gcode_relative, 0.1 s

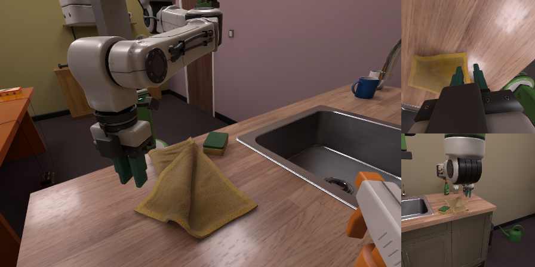R 759 -437 988, -1 0 -100, -91 -42 1, 26. Camera 1087 -566 1251, -62 63 -46, 73 68 -5

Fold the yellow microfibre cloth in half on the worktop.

G91 G1 X0.9 Y-1.2 Z0.0
